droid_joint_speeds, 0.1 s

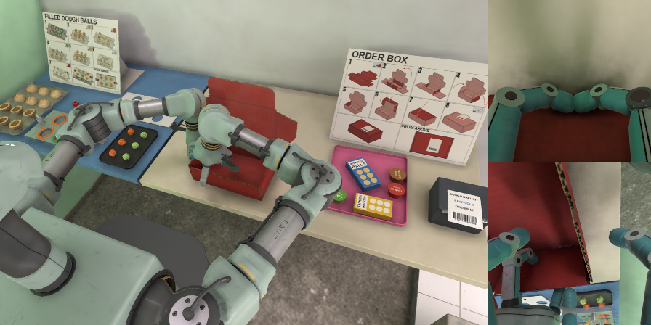R joints 83 22 -77 105 114 -99 -21, 481 19 875, 10 33 -94, -70 70 17, 94, tips 0 -55 147, 47 27 146, -48 28 146. L joints 86 19 -88 80 121 -108 -56, 562 79 814, 1 -1 -100, 88 48 1, 7, tips 0 11 128, 6 1 128, -14 -10 127. Torso joints 252. Base. Camera -16 -370 1593, 58 30 -76, 37 -92 -8

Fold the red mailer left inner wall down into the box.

[-0.07, 0.01, -0.01, 0.00, -0.08, 0.03, -0.03, 0.33, 0.000, 0.000, 0.000, 0.000, 0.000, 0.000, 0.000, 0.000, 0.000, 0.00, 0.00, 0.00, -0.01, 0.00, 0.00, -0.01, 1.00, 0.000, 0.000, 0.000, 0.000, 0.000, 0.000, 0.000, 0.000, 0.000, 0.000, 0.000, 0.000, 0.00]
